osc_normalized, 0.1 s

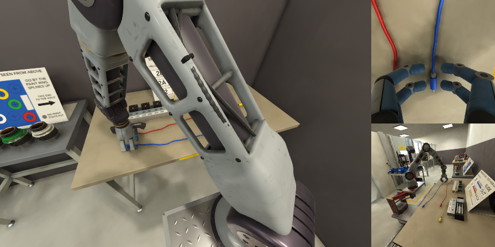R 703 311 16, 1 0 -100, -99 12 -1, 26, tips 18 -21 131, 18 21 131, -18 21 131, -18 -21 131. Base. Head -17 46. Camera 284 166 532, 67 -21 -72, -30 -95 0

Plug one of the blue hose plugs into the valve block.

[0.004, 0.004, -0.033, 0.000, 0.000, 0.000, 0.58, 0.000, 0.000, 0.000, 0.000, 0.000, 0.000, 0.000, 0.000, 0.000, 0.000, 0.000, 0.000, 0.000, 0.000, 0.000, 0.000, 0.000]
